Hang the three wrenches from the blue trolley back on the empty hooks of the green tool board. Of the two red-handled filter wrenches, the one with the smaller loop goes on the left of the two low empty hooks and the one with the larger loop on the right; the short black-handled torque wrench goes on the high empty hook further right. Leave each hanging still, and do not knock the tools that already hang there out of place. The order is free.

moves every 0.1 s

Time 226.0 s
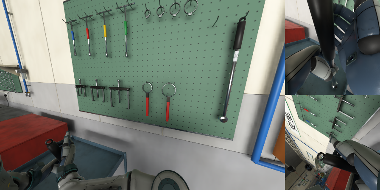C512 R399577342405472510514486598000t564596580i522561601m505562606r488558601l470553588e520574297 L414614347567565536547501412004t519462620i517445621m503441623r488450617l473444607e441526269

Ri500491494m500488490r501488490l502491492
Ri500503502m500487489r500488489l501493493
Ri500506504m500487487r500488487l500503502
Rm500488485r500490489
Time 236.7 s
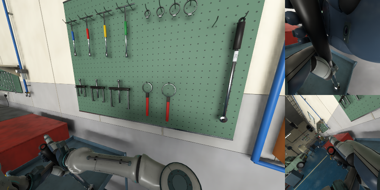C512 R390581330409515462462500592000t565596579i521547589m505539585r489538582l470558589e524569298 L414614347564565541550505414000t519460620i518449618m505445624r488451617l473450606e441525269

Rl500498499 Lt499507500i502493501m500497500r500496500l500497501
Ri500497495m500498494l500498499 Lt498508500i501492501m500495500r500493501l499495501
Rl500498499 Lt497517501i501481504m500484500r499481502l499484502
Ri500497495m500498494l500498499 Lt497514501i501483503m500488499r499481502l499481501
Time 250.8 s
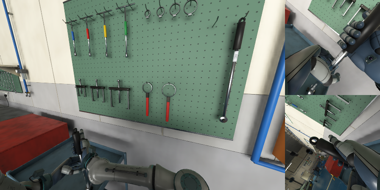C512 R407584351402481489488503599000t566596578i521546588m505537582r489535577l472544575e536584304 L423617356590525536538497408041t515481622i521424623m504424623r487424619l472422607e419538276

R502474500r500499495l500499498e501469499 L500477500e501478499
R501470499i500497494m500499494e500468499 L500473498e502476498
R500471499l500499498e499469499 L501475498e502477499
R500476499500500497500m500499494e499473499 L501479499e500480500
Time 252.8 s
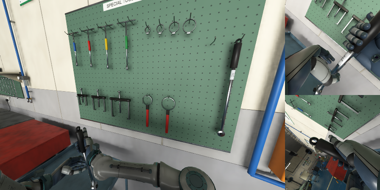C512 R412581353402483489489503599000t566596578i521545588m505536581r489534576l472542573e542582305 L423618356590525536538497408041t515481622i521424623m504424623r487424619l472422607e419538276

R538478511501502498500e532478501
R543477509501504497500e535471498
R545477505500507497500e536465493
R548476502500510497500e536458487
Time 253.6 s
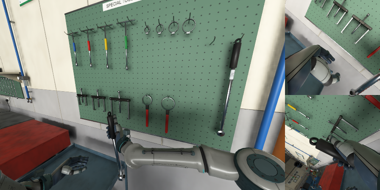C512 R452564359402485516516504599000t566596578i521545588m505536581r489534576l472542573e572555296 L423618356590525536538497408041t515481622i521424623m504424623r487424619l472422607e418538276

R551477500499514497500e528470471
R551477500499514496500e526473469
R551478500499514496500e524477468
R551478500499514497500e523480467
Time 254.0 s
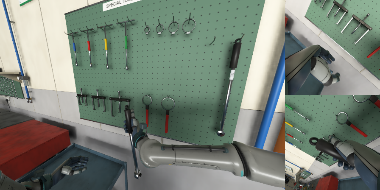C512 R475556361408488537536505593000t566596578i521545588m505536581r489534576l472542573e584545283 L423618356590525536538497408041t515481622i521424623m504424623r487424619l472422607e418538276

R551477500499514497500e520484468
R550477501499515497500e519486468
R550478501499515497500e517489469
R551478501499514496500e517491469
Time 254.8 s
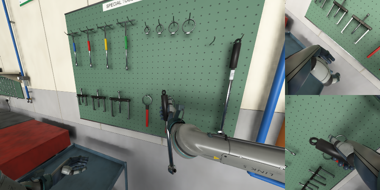C512 R520538363431492572572504569000t566596578i521545588m505536581r489534576l472542573e603544262 L423618356590525536538497408041t515481622i521424623m504424623r487424619l472422607e418538276

R551479502498515497500e517516491
R550478502499515497500e514514492
R549479502498515497500e511511493
R550478501498515497500e509509493
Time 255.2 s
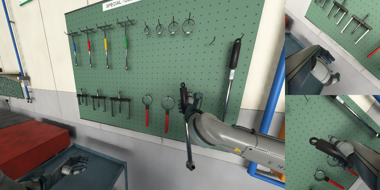C512 R543530365448495585585503552000t566596578i521545588m505536581r489534576l472542573e610551258 L423617356590525536538497408041t515481622i521424623m504424623r487424619l472422607e418538276

R550478501498514497500e507508495
R550477502498515497500e504504495
R548477503498515498500e502502499
R545474504498514498500e499498501
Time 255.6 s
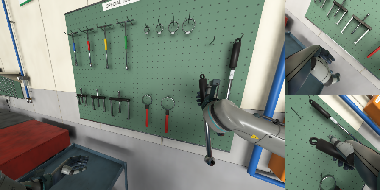C512 R565521366468496594595501533000t566596578i521545588m505536581r489534576l472542573e613554256 L423617356590525536538497408041t515481622i521424623m504424623r487424619l472422607e418538276

R540471507498512498500e494492502
R534466509498511498500e489485505
R526463511498510498500
R517459514498508498500
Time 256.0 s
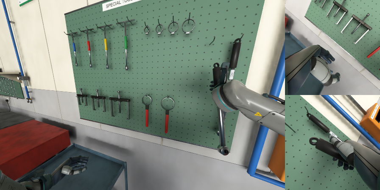C512 R581508371483497599599500517000t566596578i521545588m505536581r489534576l472542573e609550258 L423618356590525536538497408041t515481622i521424623m504424623r487424619l472422607e418538276

R509459516498505498500
R505460516498504499500
R503465513498503499500
R502474509499502499500
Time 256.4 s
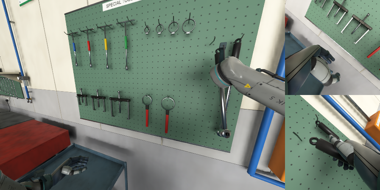C512 R586492378489498599599499511000t566596578i521545588m505536581r489534576l472542573e599541264 L423618356590525536538497408041t515481622i521424623m504424623r487424619l472422607e418538276

R501483505499502499500
R499491501
R498496499
hold
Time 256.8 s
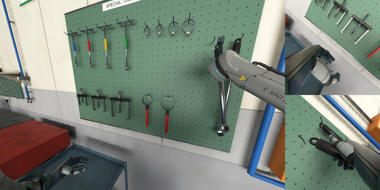C512 R586488380491498600600499509000t566596578i521545588m505536581r489534576l472542573e596539266 L423618356590525536538497408041t515481622i521424623m504424623r487424619l472422607e418538276

hold
R499498499497500500500
R499498499496500500500
R499491498495500499500
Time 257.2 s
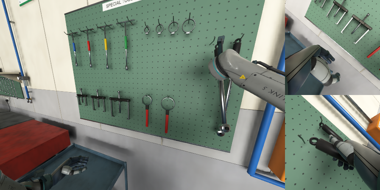C512 R586488380491499600600500509000t566596578i521545588m505536581r489534576l472542573e595539266 L423618356590525536538497408041t515481622i521424623m504424623r487424619l472422607e418538276

R499481498493500498500
R499475499492500497500
R499474499492500496500
R500478502493500497500
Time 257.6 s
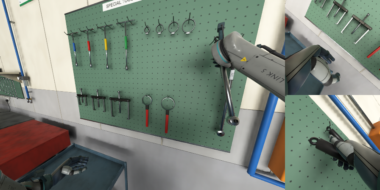C512 R587479381491507599600497509000t566596578i521545588m505536581r489534576l472542573e587535269 L423618356590525536538497408041t515481622i521424623m504424623r487424619l472422607e418538276

R502481505494500497500
R503488508
R504494509
R502498506
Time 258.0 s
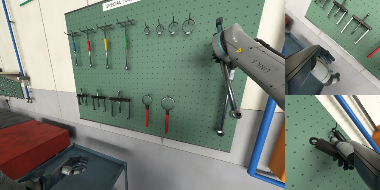C512 R588474385491511599599495510000t566596578i521545588m505536581r489534576l472542573e577533274 L423618356590525536538497408041t515481622i521424623m504424623r487424619l472422607e418538276

R500499500
hold
hold
hold
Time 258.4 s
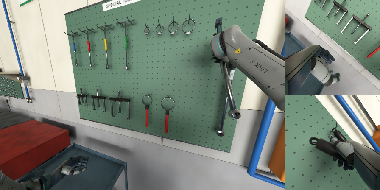C512 R588474385491510599599495510000t566596578i521545588m505536581r489534576l472542573e577533275 L423618356590525536538497408041t515481622i521424623m504424623r487424619l472422607e418538276

hold
R499500498497500500500
R498500497
R498500496
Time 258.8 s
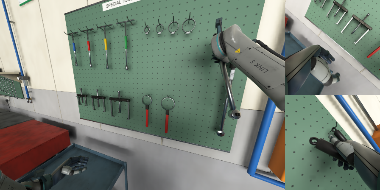C512 R588475385491511599599496510000t566596578i521545588m505536581r489534576l472542573e577533275 L423618356590525536538497408041t515481622i521424623m504424623r487424619l472422607e418538276

hold
R499499496497500499500
hold
R499499498
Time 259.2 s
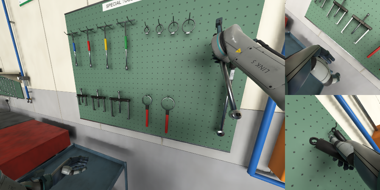C512 R588475385491511599599495510000t566596578i521545588m505536581r489534576l472542573e577533274 L423618356590525536538497408041t515481622i521424623m504424623r487424619l472422607e418538276

R500499500
R500499502498500499500
R500499503499500498500
R501500502
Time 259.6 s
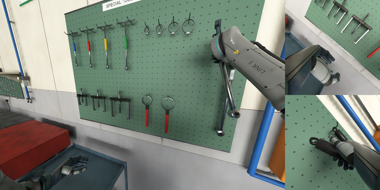C512 R589475387491510599599494510000t566596578i521545588m505536581r489534576l472542573e576534276 L423618356590525536538497408041t515481622i521424623m504424623r487424619l472422607e418538276

R502500502
R501501501
R500502501498500499500
R500502501499501499500
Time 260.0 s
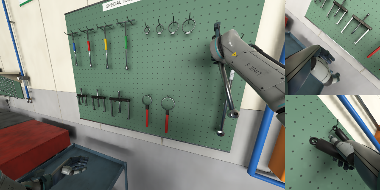C512 R590476389491509599599494510000t566596578i521545588m505536581r489534576l472542573e575534277 L423618356590525536538497408041t515481622i521424623m504424623r487424619l472422607e418538276

R501502501
R500502501
R500502501
R500503501498500500500
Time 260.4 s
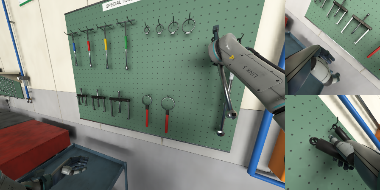C512 R590477391491509599599494509000t566596578i521545588m505536581r489534576l472542573e575535278 L423618356590525536538497408041t515481622i521424623m504424623r487424619l472422607e418538276

R500503501
R500502501498500499500
R500501500499500499500
R499500500499500500500
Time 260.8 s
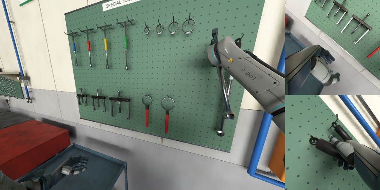C512 R591478392491507599599494509000t566596578i521545588m505536581r489534576l472542573e576536278 L423618356590525536538497408041t515481622i521424623m504424623r487424619l472422607e418538276

R499499499499499500500
R498499499499499500500
R499499498499500500500
R498498498499500500500
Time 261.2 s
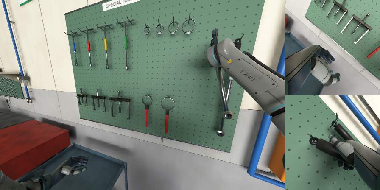C512 R590478393490505599599495510000t566596578i521545588m505536581r489534576l472542573e576536279 L423618356590525536538497408041t515481622i521424623m504424623r487424619l472422607e418538276

R498498498500500500500
R498499499500500500500
R499499499499500501500
R498499499499500501500
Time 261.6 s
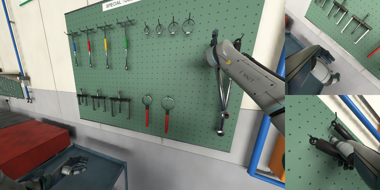C512 R590478394490502599599497510000t566596578i521545588m505536581r489534576l472542573e577537279 L423618356590525536538497408041t515481622i521424623m504424623r487424619l472422607e418538276

R498498499499500500500
R498498498499500500500
R498499498500500500500
R499499499500500500500
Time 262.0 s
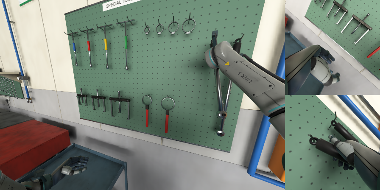C512 R590478394490499600599497510000t566596578i521545588m505536581r489534576l472542573e577537279 L423618356590525536538497408041t515481622i521424623m504424623r487424619l472422607e418538276

R499498499499500500500
R498498499499500500500
R497498499500500500500
R498499499500500500500
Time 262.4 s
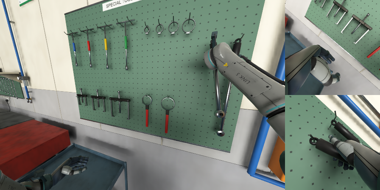C512 R590478395490497599599498510000t566596578i521545588m505536581r489534576l472542573e577537280 L423618356590525536538497408041t515481622i521424623m504424623r487424619l472422607e418538276

R499499498499500501500
R499498498499499501500
R498498499500499500500
R498498499500500500500
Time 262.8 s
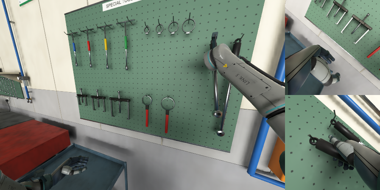C512 R589478396489494599599499511000t566596578i521545588m505536581r489534576l472542573e577538280 L423618356590525536538497408041t515481622i521424623m504424623r487424619l472422607e418538276

hold
R498498499499500500500
R498498499500500500500
R499499499500500501500
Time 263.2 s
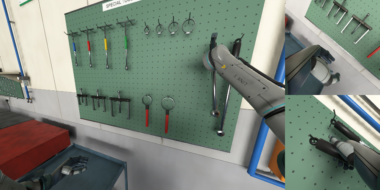C512 R589477396489492599599500511000t566596578i521545588m505536581r489534575l472542573e576538281 L423618356590525536538497408041t515481622i521424623m504424623r487424619l472422607e418538276

R499499499500500501500
hold
R498498499500500500500
R498498499
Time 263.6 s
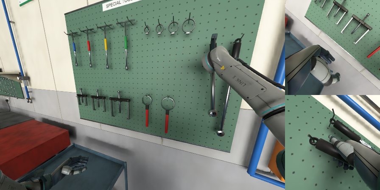C512 R589477397489489599599501511000t566596578i521545588m505536581r489534575l472542573e576538281 L423618356590525536538497408041t515481622i521424623m504424623r487424619l472422607e418538276

R498499499500500500500
R498499499
R499499499499500501500
R499500499499499501500
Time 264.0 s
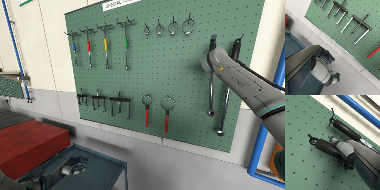C512 R589477398489487599599502511000t566596578i521545588m505536581r489534575l472542573e576539281 L423618356590525536538497408041t515481622i521424623m504424623r487424619l472422607e418538276

R499502499
R499503499
R499498499l500499498
hold
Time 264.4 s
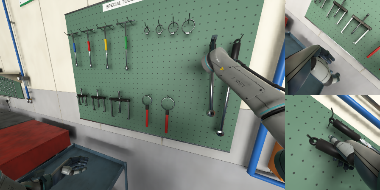C512 R589477398489488599599503512000t566596578i521545588m505536581r489534575l472542573e576539282 L423618356590525536538497408041t515481622i521424623m504424623r487424619l472422607e418538276

hold
hold
hold
hold
hold
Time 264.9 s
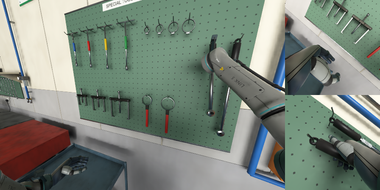C512 R589477398489487599599503512000t566596578i521545588m505536581r489534575l472542573e576539282 L423618356590525536538497408041t515481622i521424623m504424623r487424619l472422607e418538276

R498500497501500500500i500499497m500500498r500501499l501500500
Ri500505504m500508510r500506510l500503506
Ri500511510m500517517r499515519l500506511
Ri501510509m500519518r499517519l499507509
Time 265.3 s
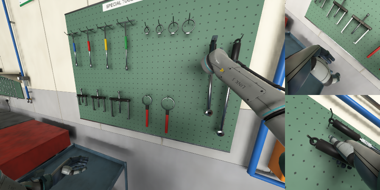C512 R589477397489485598599503512000t566596579i522550593m505544591r489540586l472545580e578539281 L423618356590525536538497408041t515481622i521424623m504424623r487424619l472422607e418538276

Ri501512508m500514514r499513513l499506506
Ri500507504m500511508r499510508l499507506
Ri500503502m500506504r500506504l499506505
Ri500501501m500504502r500505502l499504504
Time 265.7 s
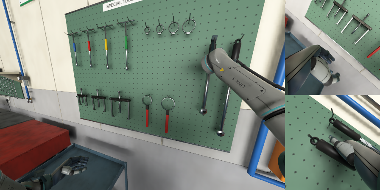C512 R589477397489486598599503512000t565596580i522561601m505561606r488557601l470555589e578539281 L423618356590525536538497408041t515481622i521424623m504424623r487424619l472422607e418538276

Ri501514507m500516508r499516508l499510505
Rr499515508l499511505
Ri500513505m500515506r499514506l499511504
Rl499505501
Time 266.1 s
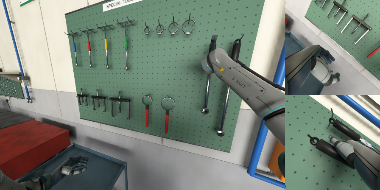C512 R589477397489486598599503512000t565596580i523576608m505578614r487573609l469567595e578539281 L423618356590525536538497408041t515481622i521424623m504424623r487424619l472422607e418538276

Rr500503500
Ri500503500m500503500r500503500l500501500
R502500497
R505500491i500504501m500504501r500504501l500503501
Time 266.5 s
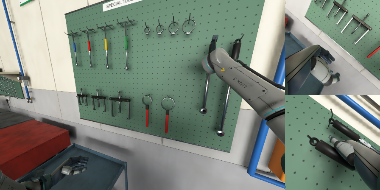C512 R589477396489486598599503512000t565596580i523579608m505582614r487577609l469568595e579539281 L423618356590525536538497408041t515481622i521424623m504424623r487424619l472422607e419538276

R507499484i501510502m500511502r499510502l498509501
R507499477i501509501
R505501472
R504502469r500502500l500501500
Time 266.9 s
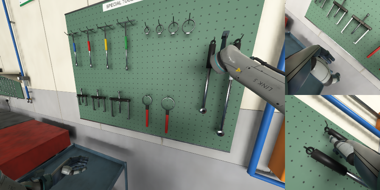C512 R592478386489486598599503511000t565596580i524588609m505592616r486586611l467577596e589538273 L423618356590525536538497408041t515481622i521424623m504424623r487424619l472422607e418539276

R502508469
R500518469
R499527471
R498533474e530520479
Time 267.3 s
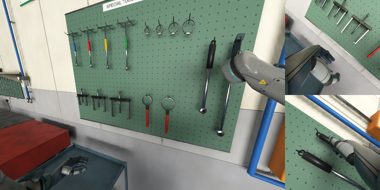C512 R592487372489486598599503511000t565596580i524589609m505593616r486587611l467576596e602542261 L423618356590525536538497408041t515481622i521424623m504424623r487424619l472422607e418539276

R497536476e528526485
R496538476e526531489
R496536477e522530490
R497533478
